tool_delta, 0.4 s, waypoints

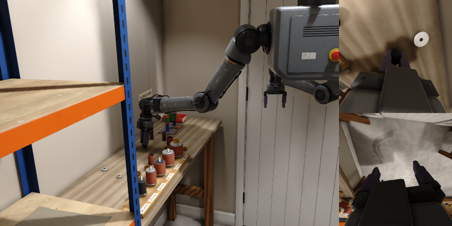R 603 487 1785, 0 100 0, 100 0 -10, 94. L -161 616 1602, -12 99 -8, -52 0 85, 25. Base. Camera 668, -1 27 96, 100 4 0

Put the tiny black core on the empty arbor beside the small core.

R500500500 L577383472504500469490 B500500500
